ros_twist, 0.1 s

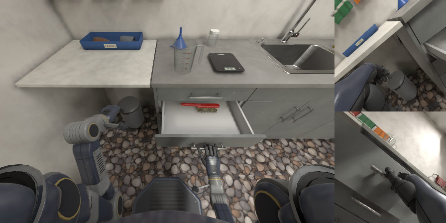R 334 -222 -8, 86 0 -50, 50 0 86, 0, tips 64 96 80, 23 81 105, 5 84 111, -13 79 106, -33 105 101. L 428 239 191, 26 0 -97, -97 0 -26, 70, tips 15 -4 124, 21 -89 125, 4 -89 125, -12 -90 122, -27 -88 109. Base. Head 0 52. Camera 107 0 664, 62 0 -79, 0 -100 0

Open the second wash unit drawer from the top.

right_twist: {linear: {x: -0.046, y: 0.000, z: 0.000}, angular: {x: 0.00, y: 0.00, z: 0.00}}
right_gripper: {position: 0.000}
right_thumb: {thumb_x: 0.000, thumb_y: 0.000, thumb_z: 0.000}
right_index: {index_x: 0.000, index_y: 0.000, index_z: 0.000}
right_middle: {middle_x: 0.000, middle_y: 0.000, middle_z: 0.000}
right_ring: {ring_x: 0.000, ring_y: 0.000, ring_z: 0.000}
right_little: {little_x: 0.000, little_y: 0.000, little_z: 0.000}
left_twist: {linear: {x: 0.000, y: 0.000, z: 0.000}, angular: {x: 0.00, y: 0.00, z: 0.00}}
left_gripper: {position: 0.070}
left_thumb: {thumb_x: 0.000, thumb_y: 0.000, thumb_z: 0.000}
left_index: {index_x: 0.000, index_y: 0.000, index_z: 0.000}
left_middle: {middle_x: 0.000, middle_y: 0.000, middle_z: 0.000}
left_ring: {ring_x: 0.000, ring_y: 0.000, ring_z: 0.000}
left_little: {little_x: 0.000, little_y: 0.000, little_z: 0.000}
cmd_vel: {linear: {x: 0.000, y: 0.000}, angular: {z: 0.00}}
head: {pan: 0.00, tilt: 0.00}
